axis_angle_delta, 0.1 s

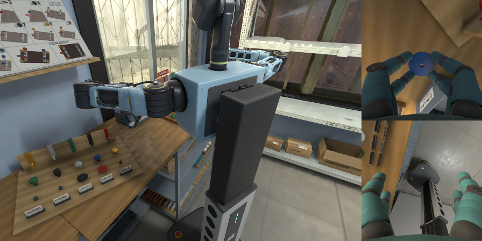R 348 -300 271, 0 0 -100, -68 -73 0, 112, tips 19 -66 131, 19 66 131, -19 66 131, -19 -66 131. L 502 209 115, 0 0 -100, 69 72 0, 27, tips 19 21 131, 19 -22 131, -19 -19 130, -19 20 130. Base. Camera -400 465 676, 71 -48 -52, -55 -83 0

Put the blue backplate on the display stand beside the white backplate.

right position: 0.0 -0.2 0.0; rotation: 0.91 -0.39 -0.16 0.1; index: 0.0 0.0 0.0; middle: 0.0 0.0 0.0; ring: 0.0 0.0 0.0
left position: 0.0 -0.2 0.1; rotation: 0.76 -0.65 0.04 0.1; gripper: 1.2; thumb: -0.1 -0.9 -0.2; index: 0.0 1.4 -0.4; middle: 0.0 1.1 -0.4; ring: 0.0 -1.0 -0.3
base: 1.2 -5.6 -6.8
